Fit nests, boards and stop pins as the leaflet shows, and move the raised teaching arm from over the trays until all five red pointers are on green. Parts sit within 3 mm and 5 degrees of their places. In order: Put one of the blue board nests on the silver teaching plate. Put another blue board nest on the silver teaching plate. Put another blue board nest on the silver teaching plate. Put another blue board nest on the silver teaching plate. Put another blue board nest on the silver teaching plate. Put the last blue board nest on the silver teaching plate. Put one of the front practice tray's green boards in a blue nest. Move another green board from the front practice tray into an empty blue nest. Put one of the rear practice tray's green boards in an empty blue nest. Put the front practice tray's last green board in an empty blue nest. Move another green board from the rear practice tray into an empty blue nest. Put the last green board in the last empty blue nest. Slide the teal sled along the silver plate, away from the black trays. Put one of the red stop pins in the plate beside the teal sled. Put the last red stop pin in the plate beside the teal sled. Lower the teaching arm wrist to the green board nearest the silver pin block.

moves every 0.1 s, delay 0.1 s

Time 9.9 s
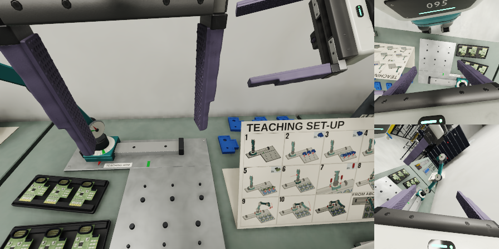C541 R525523326402516507495438578128e631520259 L488541284500600500404500470128e421488254 E482541

R505482542453518531500
R509495545449516531500
R511512546446515530500
R510530543443513528500e502522506
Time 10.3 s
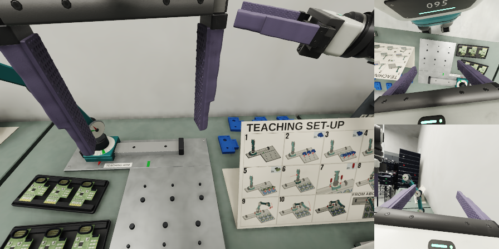C541 R526515344408484535534511594128e633528260 L488541284500600500404500470128e421488254 E482541

R507546536441512527500e501523507
R502557526439510526500e500518507
R498562516439508524500e499515508
R496555508441508523500e498514511
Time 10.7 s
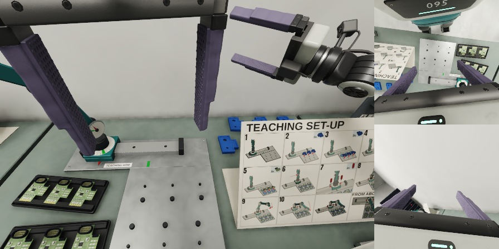C541 R529534359422494563524589538128e633537262 L488541285500600500404500470128e421488254 E482541

R495543502446508521500
R498532501453509517500
R500526500459509513500
R501523498463510509500e495504513 Le499500500
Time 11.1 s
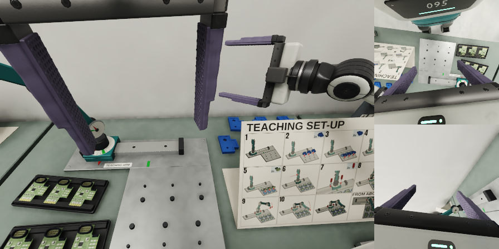C541 R528553362428523565492591458128e632542267 L488541284500600500404500470128e421487254 E482541

R503520496466511506500e494500514
R504521492464513505500e494498516
R504518489467512503500e493496515 Le499500500
R505515486470512501500e493496515
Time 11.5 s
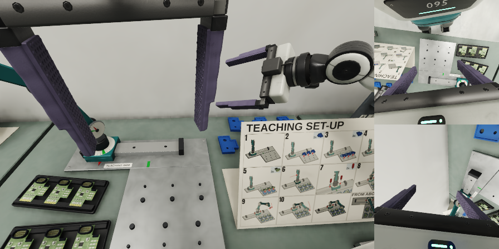C541 R529565359435551556470550419128e629543274 L489542284500600500404500471128e421488254 E482541

R507510484473513499500e493493513 Le500501500
R509509482474513497500e493491512
R511506480476513496500e492490511
R513504480477514495500e493489510
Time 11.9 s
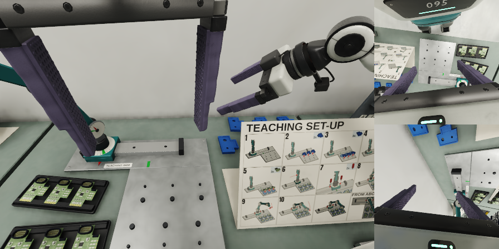C541 R531569353443570544456519412128e627541278 L488542284500600500404500470128e421488254 E482541

R516501480479515494500e493488509
R517499479481514493500e494486507
R519496479483514492500e494485506
R519494480485514492500e494487506
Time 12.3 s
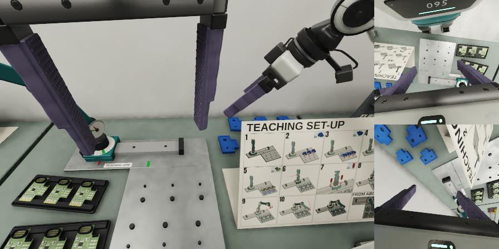C541 R538569343458586529438496422128e624535282 L488541284500600500404500470128e421488254 E482541

R520494481487514491500e495486504
R520493482489513491500e495485503
R520491483490513491500e496487502
R519491483490512492500e495487502
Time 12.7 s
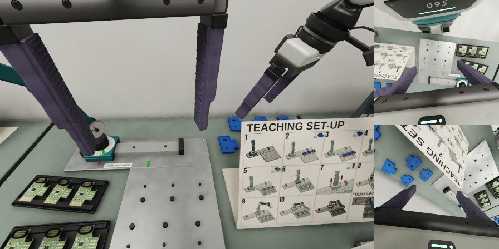C541 R547566335474595518422491438128e622529283 L489541284500600500404500471128e421488254 E482541

R517491484491512492500e496487501
R516491484492511492500e496488501
R514492485493510493500e496489501
R512493487494510493500e497490500
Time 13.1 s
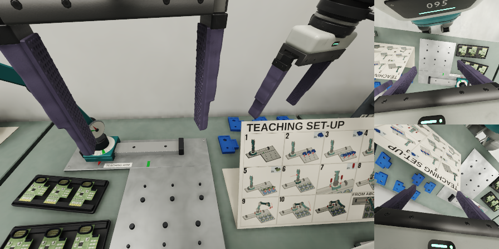C541 R554562327488599509411493455128e621524283 L488541284500600500404500470128e421488254 E482541

R510494489495509494500e496491501
R508495490496507495500e498494500
R507496493497505496500e498495500
R504497495498503498500
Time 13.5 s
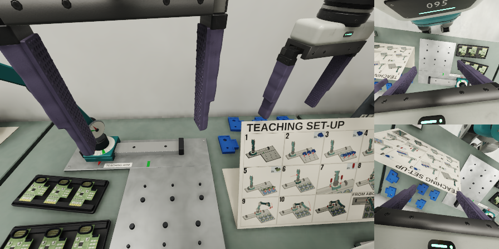C541 R559559322498600502405498468128e619520283 L488541284500600500404500470128e421488254 E482541

R502499497498501499500
hold
hold
R500505506501501500500
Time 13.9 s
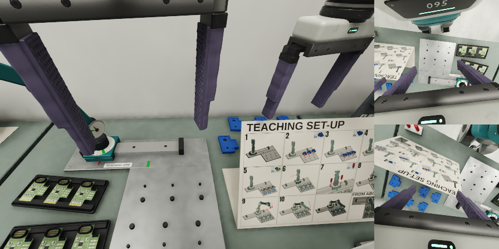C541 R560558321500600500404500470128e619519283 L488541284500600500404500470128e421488254 E482541

R500512513502502500460
R500521523502503500460
R500529531502504500460
R500534536503505500467
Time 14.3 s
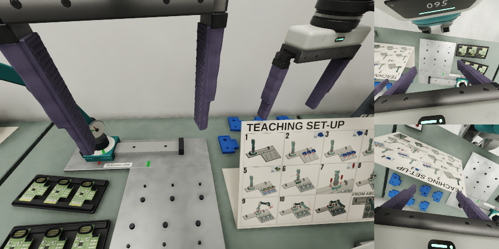C541 R560564326500600502404500473120e619521285 L488541284500600500404500470128e421488254 E482541

R500535538504506500500
R500535538504505500500e492504511
R500536538504505500500e491503511
R500536539504506500500e490504512
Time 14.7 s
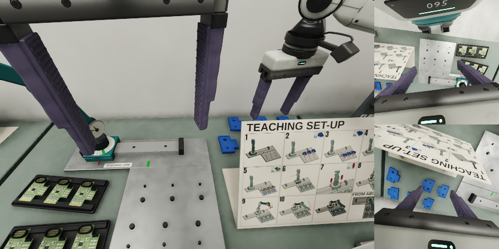C541 R560579342501600505402502481087e615523290 L489541284500600500404500471128e421488254 E482541

R500535539505506501500
R499535539505505501500
R500536539504505501500
R500535539504505500500
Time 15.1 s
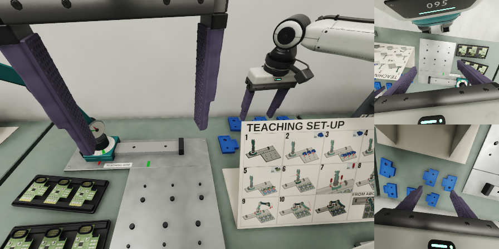C541 R561595359501599510401502489087e610526296 L488541284500600500404500470128e421488254 E482541

R499535539505505500500
R499535539505505501500
R500535539504506501500e476514517
R499534537504506501500e473513517
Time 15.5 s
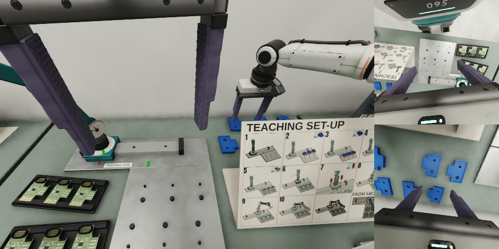C541 R561610376501599515400502497087e601532304 L488541284500600500404500470128e421488254 E482541

R499531535504504501500
R499523526504503501500
R499515517503503501500
R500507509
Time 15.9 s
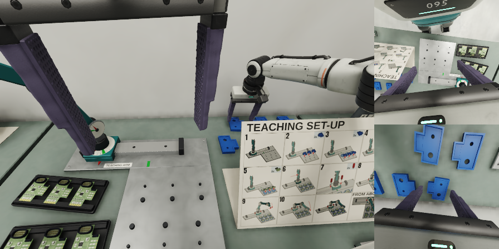C541 R561623390501598519400501504087e590538311 L488541284500600500404500470128e421488254 E482541

hold
hold
hold
hold
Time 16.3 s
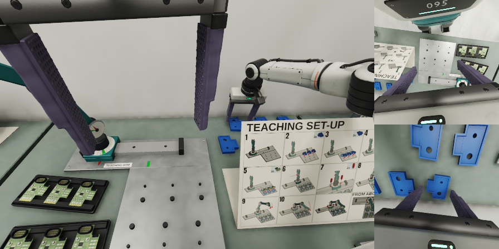C541 R561625392501598520400500506087e588540312 L488541284500600500404500470128e421488254 E482541

R500501500
R499504500
R499507499
R499509499
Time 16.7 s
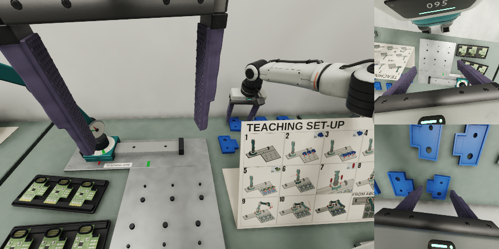C541 R561626392501598520400500506087e588540312 L488541284500600500404500470128e421488254 E482541

R500510499
R500509500
R500507500
R499505500
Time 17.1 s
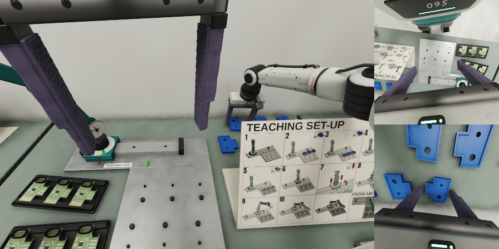C541 R561630392501598520400500506087e588542312 L488541284500600500404500470128e421488254 E482541

hold
R500500500
R501500500500500500460
R500500500500500500460
R500500500500500500460
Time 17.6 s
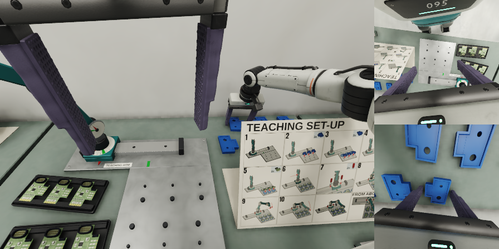C541 R560631392501598520400500506087e587543312 L488541284500600500404500470128e421488254 E482541

hold
R500500500500500500460
R500500500500500500490
R500500500500500500490
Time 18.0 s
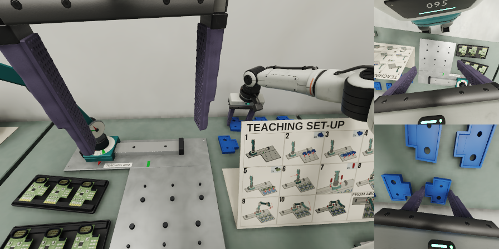C541 R560631392501598520400500506071e587543312 L488541284500600500404500470128e421488254 E482541

R500500500500500500490
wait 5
R500496500
R500492499
R498486498500498499500
R496482495500495499500
R489479488498487498500
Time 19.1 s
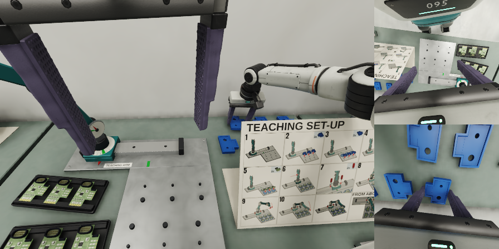C541 R560628391501598520400501504071e588541311 L488541284500600500404500470128e421488254 E482541

R481480479496479496500e504485497
R474483473496473495500e502484498
R470486468495469495500
R469489465495467495500
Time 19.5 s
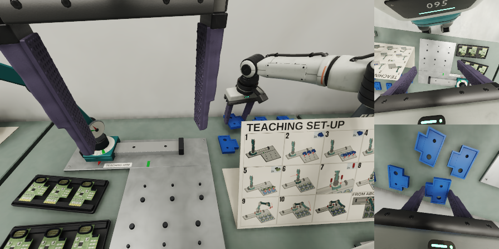C541 R552619383501599517403505475071e591535310 L488541284500600500404500470128e421488254 E482541

R468490465495466496500
R468492465495466496500
R468493464495466497500e493491502
R468494464495467497500
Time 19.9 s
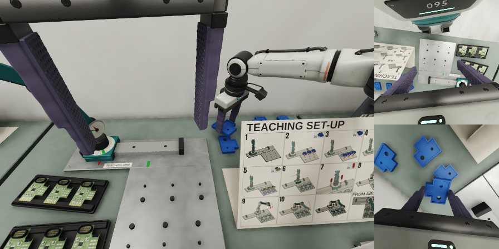C541 R538615368501599511429508431071e591532310 L488541284500600500404500470128e421488254 E482541

R468495464495467498500
R468496464494466498500
R468496465494466499500
R467497465495467500500e484498505
